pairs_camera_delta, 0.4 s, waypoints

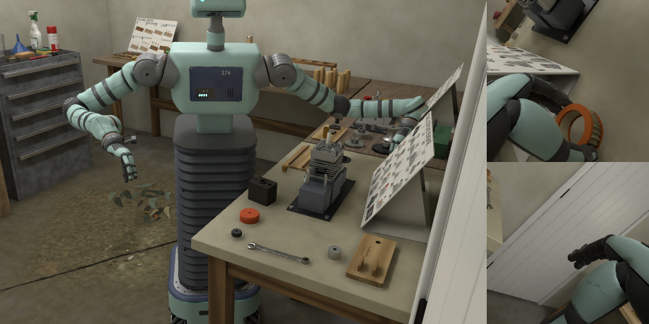R -334 47 1291, 23 97 -4, 45 -14 -88, 81, tips 13 -10 103, 18 89 104, 3 89 105. L 581 -22 1680, -3 91 41, 62 -31 72, 45, tips 13 -9 105, 18 -67 105, 3 -67 105. Base. Camera 694, 3 -91 -41

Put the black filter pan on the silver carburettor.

R: position x=-1 y=+0 z=+0 rotation rx=+0.0 ry=+0.1 rz=-0.1 thumb thumb_x=+0 thumb_y=+0 thumb_z=+0 index index_x=+0 index_y=+0 index_z=+0 middle middle_x=+0 middle_y=+0 middle_z=+0 | L: position x=-28 y=-68 z=-52 rotation rx=-0.3 ry=-1.4 rz=-0.5 grip=-15 thumb thumb_x=+1 thumb_y=-11 thumb_z=-1 index index_x=+0 index_y=+8 index_z=-1 middle middle_x=+0 middle_y=+5 middle_z=-1 | base forward=+0 left=+0 turn_left=+0.0
